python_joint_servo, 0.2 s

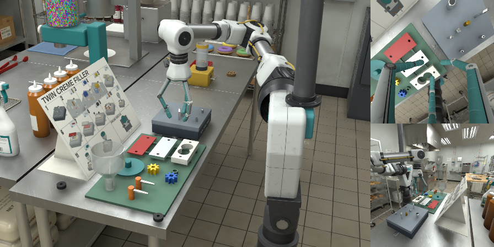R joints 123 75 -105 120 -78 100 29, 377 -312 126, -2 -3 -100, -96 -27 2, 52, tips 0 -33 199, 28 16 199, -28 16 199. Torso joints 321. Base. Camera 101 1039 808, 16 -87 -46, -98 -20 2
arm.servo_j([2.141, 1.315, -1.833, 2.092, -1.362, 1.747, 0.503])
arm.gripper.move(0.052)
arm.move_thumb(0.000, -0.033, 0.199)
arm.move_index(0.028, 0.016, 0.199)
arm.move_middle(-0.028, 0.016, 0.199)
torso.move(0.321)
base.move(0.000, 0.000, 0.000)

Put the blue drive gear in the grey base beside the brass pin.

arm.servo_j([2.116, 1.135, -1.861, 2.178, -1.323, 1.607, 1.085])
